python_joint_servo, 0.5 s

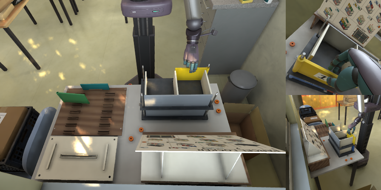R joints -36 57 17 114 67 -44 -22, 394 288 227, 0 2 -100, 100 -10 0, 16, tips 14 31 125, 23 63 126, 6 62 125, -10 41 57, -22 40 52. Torso joints 929. Base. Camera 1056 71 917, -57 -6 -82, -3 100 -6
arm.servo_j([-0.629, 0.997, 0.303, 1.991, 1.173, -0.770, -0.391])
arm.gripper.move(0.016)
arm.move_thumb(0.014, 0.031, 0.125)
arm.move_index(0.023, 0.063, 0.126)
arm.move_middle(0.006, 0.062, 0.125)
arm.move_ring(-0.010, 0.041, 0.057)
arm.move_little(-0.022, 0.040, 0.052)
torso.move(0.929)
base.move(0.000, 0.000, 0.000)

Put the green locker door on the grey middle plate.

arm.servo_j([-0.607, 0.884, 0.313, 2.051, 1.235, -0.742, -0.457])
arm.gripper.move(0.014)
arm.move_thumb(0.015, 0.032, 0.124)
arm.move_index(0.023, 0.062, 0.125)
arm.move_middle(0.006, 0.061, 0.125)
arm.move_ring(-0.010, 0.040, 0.063)
arm.move_little(-0.021, 0.040, 0.059)
